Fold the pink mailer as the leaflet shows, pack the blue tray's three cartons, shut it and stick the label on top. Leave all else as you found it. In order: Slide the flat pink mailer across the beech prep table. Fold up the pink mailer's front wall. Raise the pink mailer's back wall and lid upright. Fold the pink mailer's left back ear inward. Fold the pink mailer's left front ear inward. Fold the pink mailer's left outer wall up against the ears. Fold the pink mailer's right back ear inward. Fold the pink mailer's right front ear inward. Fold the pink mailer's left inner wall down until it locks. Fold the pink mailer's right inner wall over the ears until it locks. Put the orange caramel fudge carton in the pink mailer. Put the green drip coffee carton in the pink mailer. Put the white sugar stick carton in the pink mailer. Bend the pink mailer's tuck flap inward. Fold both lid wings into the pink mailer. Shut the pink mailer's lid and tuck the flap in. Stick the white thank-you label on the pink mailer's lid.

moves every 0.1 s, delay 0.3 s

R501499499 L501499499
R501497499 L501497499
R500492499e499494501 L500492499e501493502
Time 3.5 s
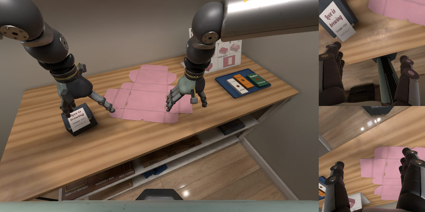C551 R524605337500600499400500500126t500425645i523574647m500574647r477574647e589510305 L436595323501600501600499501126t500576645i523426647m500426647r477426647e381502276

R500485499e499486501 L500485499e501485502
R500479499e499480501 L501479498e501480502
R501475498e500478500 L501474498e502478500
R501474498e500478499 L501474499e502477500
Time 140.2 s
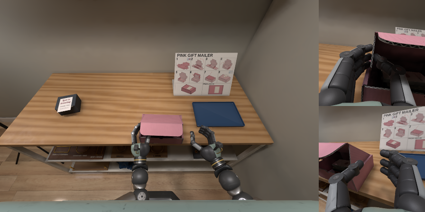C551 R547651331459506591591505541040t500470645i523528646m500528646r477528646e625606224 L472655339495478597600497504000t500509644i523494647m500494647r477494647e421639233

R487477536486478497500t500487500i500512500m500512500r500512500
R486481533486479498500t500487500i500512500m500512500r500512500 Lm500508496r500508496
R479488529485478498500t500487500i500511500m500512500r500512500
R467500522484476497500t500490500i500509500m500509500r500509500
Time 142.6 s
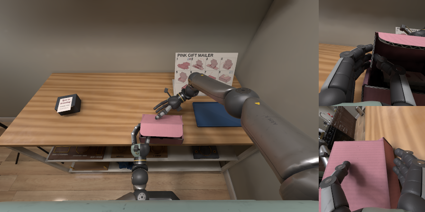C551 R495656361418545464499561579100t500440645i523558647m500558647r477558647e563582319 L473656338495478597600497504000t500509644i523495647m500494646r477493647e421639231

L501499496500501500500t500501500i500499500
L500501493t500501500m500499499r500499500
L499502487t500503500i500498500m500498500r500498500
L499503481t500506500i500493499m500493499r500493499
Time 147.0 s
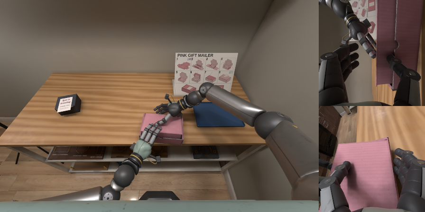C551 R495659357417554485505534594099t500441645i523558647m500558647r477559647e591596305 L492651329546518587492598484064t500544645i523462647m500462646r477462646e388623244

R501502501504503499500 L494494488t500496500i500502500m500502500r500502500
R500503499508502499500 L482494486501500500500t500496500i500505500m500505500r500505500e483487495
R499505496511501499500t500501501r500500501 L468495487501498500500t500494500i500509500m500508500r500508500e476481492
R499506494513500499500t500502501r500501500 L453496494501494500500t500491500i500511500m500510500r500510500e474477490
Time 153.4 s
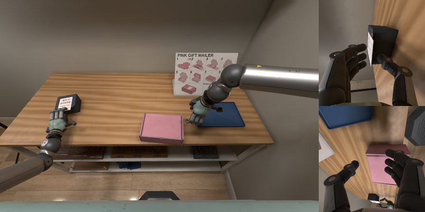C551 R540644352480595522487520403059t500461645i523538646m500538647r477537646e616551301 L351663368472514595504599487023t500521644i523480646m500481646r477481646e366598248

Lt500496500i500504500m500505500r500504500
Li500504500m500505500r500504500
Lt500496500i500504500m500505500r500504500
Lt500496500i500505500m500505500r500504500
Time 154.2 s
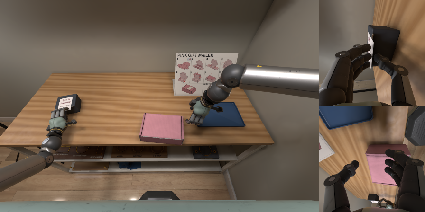C551 R540644352480595522487520403059t500461645i523538646m500538647r477537646e616551301 L351663370472514595504599486003t500513644i523489646m500492647r477490646e367599249

Lt500496500
Lt500496500i500500499r500499500
Lt500497498i500503498m500502499r500502499
Lt500494497i500506498m500505499r500505498
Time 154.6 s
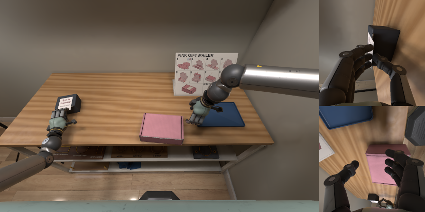C551 R540644352480595522487520403059t500461645i523538646m500538647r477537646e616551301 L351663370472514595504599486000t500510645i523494647m500494647r477494647e366599249

L501498499t500491495i500508497m500507497r500507497
L501495498i500507498m500506498
L502491495
L504485489t500491496i500504498
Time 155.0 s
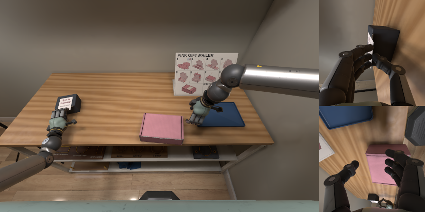C551 R540644352480595522487520403059t500461645i523538646m500538647r477537646e616551301 L351663370472514595504599486000t500509645i523494647m500494646r477494647e366599249

L505478482i500502499m500506497r500503499
L508472472i500502499m500507497r500501500
L512469463501502500500r500502500
L516469455501503500500
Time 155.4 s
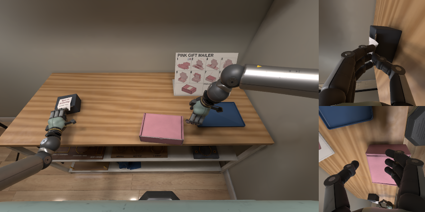C551 R540644352480595522487520403059t500461645i523538646m500538647r477537646e616551301 L352660368472514595504599486000t500507644i523499645m500494647r477498645e364596247

L520471454500504500500
L534478465500504500500
L548487479501504501500
L558495490501505501500
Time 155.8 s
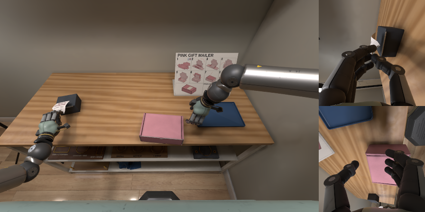C551 R540644352480595522487520403059t500461645i523538646m500538647r477537646e616551301 L356648353474514595504599486000t500507644i523501644m500494647r477500645e357580240

L563498495501505500500
L564498496501504500500e511532503
L565499496501504500500m500509497
L565498497501505500500
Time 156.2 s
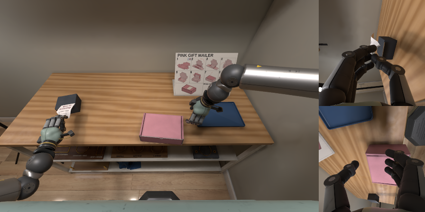C551 R540644352480595522487520403059t500461645i523538646m500538647r477537646e616551302 L375642343480514597503599486000t500507644i523501644m500494647r477500645e356577238

L565499497500505500500
L564499497500505500500m500509496
L564498497501505500500
L565498496501505500500t500493497
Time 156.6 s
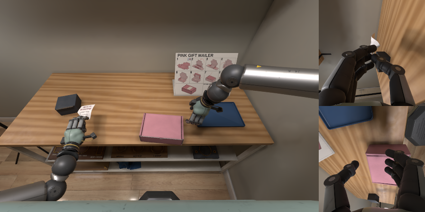C551 R540644352480595522487520403059t500461645i523538646m500538647r477537646e616551301 L403642342486514598502599486000t500507644i523501644m500494647r477500645e361592238

L565499496500505500500e539544498
L563499496500504500500
L564499496500504500500
L564498497500505500500i500501500
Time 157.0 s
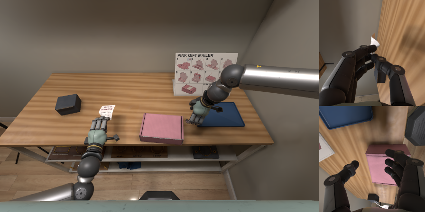C551 R540644352480595522487520403059t500461645i523538646m500538647r477537646e616551301 L431642341492514599501599486000t500507644i523501644m500494647r477501645e374611239

L564499497500505500500e552531495
L563499497501505500500
L564499496501505500500
L564499496500505500500m500510496
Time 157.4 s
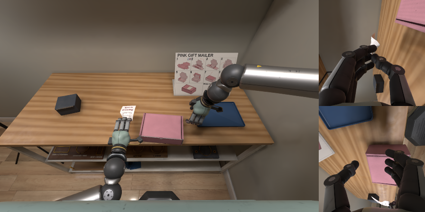C551 R540644352480595522487520403059t500461645i523538646m500538647r477537646e616551302 L458642340498514599500599486000t500507644i523501644m500494647r477501645e393627238

L562500496499504500500e550513508
L553504496499504500500
L541510496498503500500
L523518495496502500500
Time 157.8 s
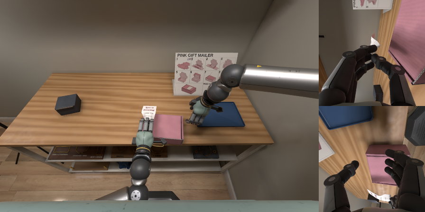C551 R540644352480595522487520403059t500461645i523538646m500538647r477537646e615551302 L486642339505514599499599486000t500507644i523502644m500494647r477501645e416638237

L507524494493501500500
L499524492490501501500
L498518491489500501500
L498513492491500501500m500510495
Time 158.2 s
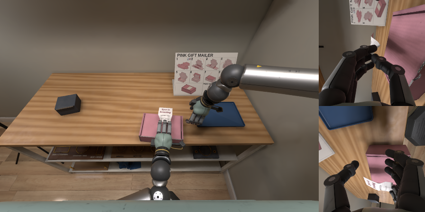C551 R540644352480595522487520403059t500461645i523538646m500538647r477537646e615551301 L504646338509517598498599483000t500507644i523502644m500494647r477501645e431640239

L498509493493500500500
L498504496
L499501498499500500500
hold
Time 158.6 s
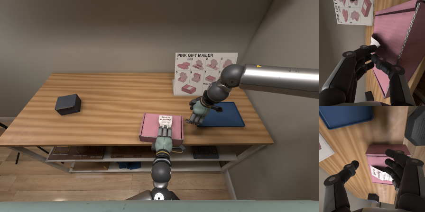C551 R540644352480595522487520403059t500461645i523538646m500538647r477537646e615551302 L505655335509531595497595469000t500507644i523502644m500494647r477501645e432640236

hold
hold
hold
L498499499
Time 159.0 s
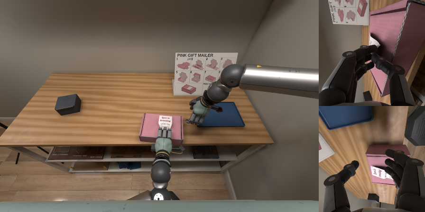C551 R540644352480595522487520403059t500461645i523538646m500538647r477537646e615551302 L504657334509534594497594466000t500507644i523502644m500494647r477501645e432640235

L497499499
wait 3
R489502504500500498500 L499500498
R477505511500500495500 L500500497e499500503
R462508519500500492500 L499500496t500494498m500511495
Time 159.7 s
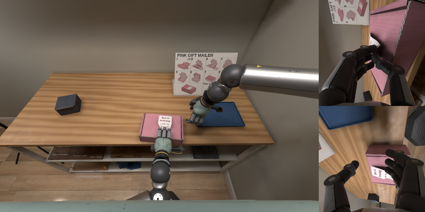C551 R540644352480595522487520403059t500461645i523538646m500538647r477537646e615551302 L504657334509534594497594466000t500507644i523502644m500494647r477501645e432640235

R453511523499500490500 L499499496
R451513522499500490500 L499499495
R456513519500501491500 L500499496
R463514514500501493500
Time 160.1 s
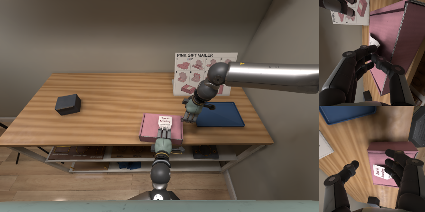C551 R531646357486597522488521403059t500461645i523538646m500538647r477537646e603551311 L504657333509534594497594466000t500507644i523502644m500494647r477501645e431640236

R471515508500500495500
R483515504501500496500 L500499498
R492514502501500498500
R497511500e491504501
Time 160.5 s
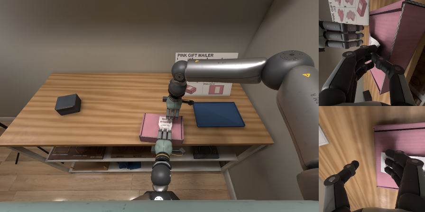C551 R513653365499598520490520403059t500461645i523538646m500538647r477537646e576554322 L505657332509534594497594466000t500507644i523502644m500494647r477501645e432640234

R500508499 Lt500495498m500509496r500501500
Lt500498499m500503499
Lt500500499m500499500r500499500
R501504500r500501501 Li500499500
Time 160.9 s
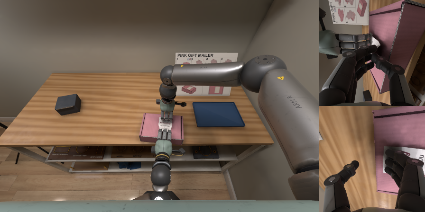C551 R508659366502598520491520403059t500461645i523538646m500538646r477538646e567557323 L504657332509534594497594466000t500507645i523502644m500494647r477501645e432640234

Ri500501501 Lt500501500i500498500m500498500r500498500
Rm500501501r500502501 Lt500501500r500498500
Lt500503500i500496500m500496500r500496500
Lt500508500i500490501m500494500r500490501
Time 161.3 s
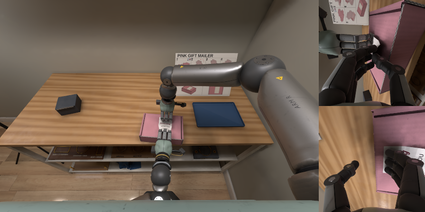C551 R508660366502598520491520402059t500461645i523537646m500537646r477537646e566558324 L504657332509534594497594466000t500508645i523502644m500494647r477500645e432640235

Ri500502500r500502501 Lt500513500i500485502m500491500r500486502
Lt500514500i500486502m500492500r500487502
Rm500502501 Lt500512499i500490501
Lt500508499i500495501
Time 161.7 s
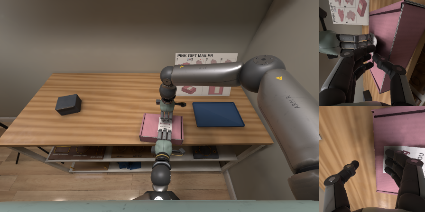C551 R508659367502598520491520402059t500461645i523537647m500538646r477537646e566557324 L504657332509534594497594466004t500511645i523497644m500490647r477496645e432640235

Rr500502501 Lr500498500
hold
Rr500502501 L500501498500501500500t500503501i500499500r500499500
Rr500503501 L498502493500505500500
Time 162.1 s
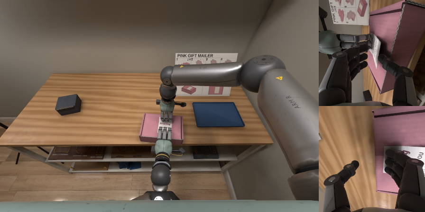C551 R508659367502598520491520402059t500461645i523538647m500538647r477538646e566557324 L504657332509534594497594466024t500523644i523483646m500483647r477483647e432640235

L495502487499511500500t500508502i500495500m500495500r500495500
L486501483499518500500i500495500r500495500
L477500481498524501500t500508502e416477502
L472498483498525501500t500507501r500498500e413466505
